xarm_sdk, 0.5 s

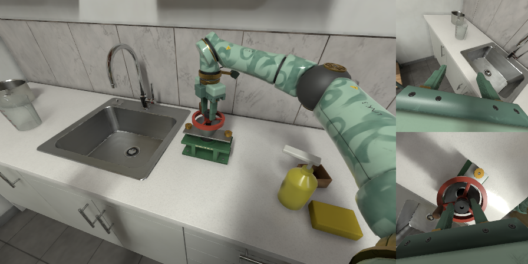R 587 -317 1071, 1 -1 -100, -100 -6 -1, 39. L 545 287 1170, 86 7 -50, 9 -100 1, 72. Base. Head -28 38. Camera 138 -40 1400, 70 -36 -62, -46 -89 0
right.set_servo_cartesian([587.0, -316.7, 1071.1, -179.5, -0.5, -86.3])
right.set_gripper_position(304)
left.set_servo_cartesian([545.2, 286.6, 1170.2, 179.0, -60.2, 5.9])
left.set_gripper_position(553)
base.move(0.0, 0.0, 0.0)
head.move(-27.6, 38.1)

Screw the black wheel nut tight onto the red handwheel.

right.set_servo_cartesian([587.3, -317.0, 1071.3, -179.9, -0.4, -25.2])
base.move(0.0, 0.1, 0.0)
